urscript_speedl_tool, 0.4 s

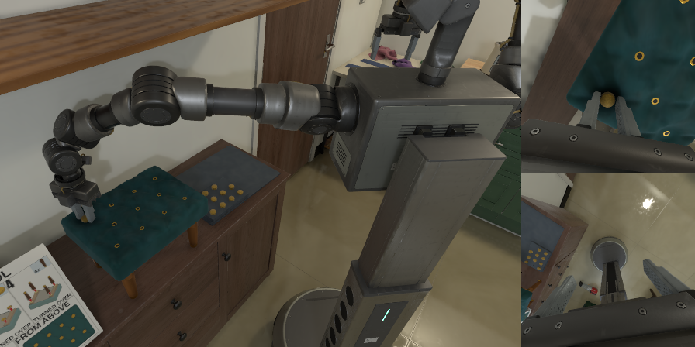R 449 389 1104, 0 100 0, 99 0 13, 110. L -445 730 660, 0 100 0, 96 0 -28, 26. Base. Camera 970, 4 64 77, 100 -6 0

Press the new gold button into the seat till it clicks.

speedl(in_tool([0.000, 0.000, 0.000, 0.00, 0.00, 0.00]), a=5) # right
rq_move(0) # right
speedl(in_tool([0.000, 0.000, -0.013, 0.00, 0.00, 0.00]), a=5) # left
rq_move(170) # left
set_base([0.000, 0.000, 0.000])
